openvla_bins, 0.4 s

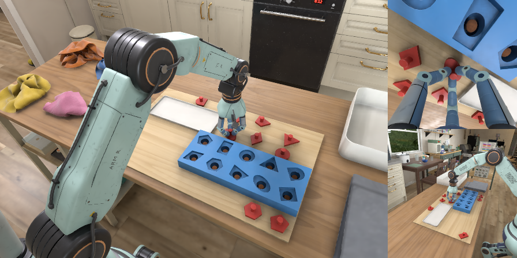R 130 6 949, 8 70 71, -87 -29 39, 11, tips 0 -11 147, 13 8 147, -12 7 148. Base. Camera 1526, -8 -70 -71

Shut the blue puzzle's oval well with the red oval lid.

131 116 84 129 126 128 0 128 131 126 124 125 126 132 126 125 128 128 128
